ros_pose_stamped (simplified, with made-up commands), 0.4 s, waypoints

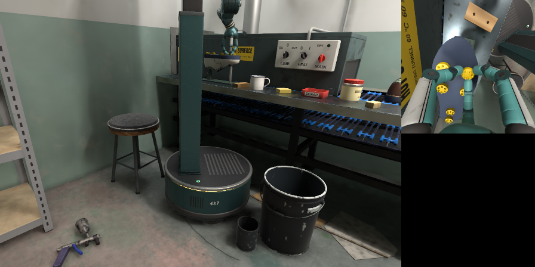R 164 339 882, -1 0 -100, -91 -41 1, 23, tips 0 -20 151, 17 10 152, -17 10 151. Base. Camera -197 -1219 910, 11 93 -35, 99 -11 3
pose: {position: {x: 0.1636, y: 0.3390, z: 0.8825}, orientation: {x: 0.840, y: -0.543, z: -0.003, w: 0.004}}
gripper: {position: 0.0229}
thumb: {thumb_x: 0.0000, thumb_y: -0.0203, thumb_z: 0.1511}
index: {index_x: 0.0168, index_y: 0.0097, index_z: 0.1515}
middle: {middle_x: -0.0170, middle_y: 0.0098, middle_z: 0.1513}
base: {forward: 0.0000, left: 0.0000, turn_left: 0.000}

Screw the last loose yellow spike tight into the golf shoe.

pose: {position: {x: 0.1640, y: 0.3395, z: 0.8833}, orientation: {x: 0.504, y: -0.864, z: -0.002, w: 0.001}}
gripper: {position: 0.0213}
thumb: {thumb_x: 0.0000, thumb_y: -0.0201, thumb_z: 0.1512}
middle: {middle_x: -0.0168, middle_y: 0.0102, middle_z: 0.1513}
base: {forward: 0.0004, left: 0.0000, turn_left: 0.000}
